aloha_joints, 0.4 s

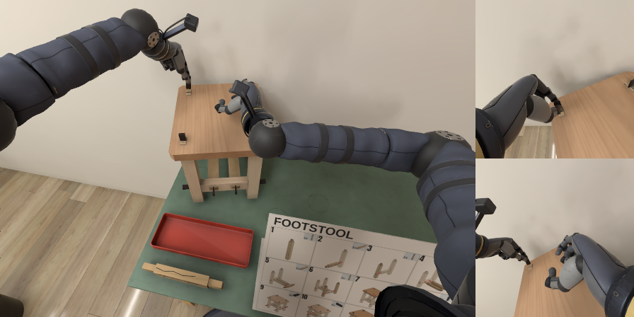R joints 64 41 -79 120 -6 -75 149, 611 -79 365, 70 59 -40, 70 -69 19, 18, tips 17 24 107, 17 69 107, 6 43 74, -10 40 66, -21 39 60. L joints 94 12 -94 55 76 -51 51, 752 12 348, 5 -26 -97, -100 4 -6, 0, tips 16 -37 124, 16 -53 126, 6 -45 62, -10 -43 56, -22 -42 51. Torso joints 745. Base. Head -11 51. Camera 125 -16 711, 62 -13 -77, -20 -98 0
[1.641, 0.212, -1.644, 0.953, 1.321, -0.885, 0.898, 0.00, 0.016, -0.037, 0.124, 0.016, -0.053, 0.126, 0.006, -0.045, 0.062, -0.010, -0.043, 0.056, -0.022, -0.042, 0.051, 1.125, 0.708, -1.380, 2.089, -0.103, -1.302, 2.593, 0.18, 0.017, 0.024, 0.107, 0.017, 0.069, 0.107, 0.006, 0.043, 0.074, -0.010, 0.040, 0.066, -0.021, 0.039, 0.060, 0.745, 0.000, 0.000, 0.000, -0.200, 0.886]

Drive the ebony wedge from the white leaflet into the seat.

[1.638, 0.216, -1.646, 0.956, 1.313, -0.876, 0.898, 0.00, 0.017, -0.045, 0.121, 0.018, -0.043, 0.122, 0.006, -0.045, 0.062, -0.010, -0.043, 0.056, -0.021, -0.042, 0.051, 1.125, 0.707, -1.380, 2.088, -0.103, -1.302, 2.593, 0.19, 0.017, 0.024, 0.107, 0.018, 0.069, 0.107, 0.006, 0.043, 0.074, -0.010, 0.040, 0.065, -0.021, 0.039, 0.060, 0.745, 0.000, 0.000, 0.000, -0.198, 0.886]
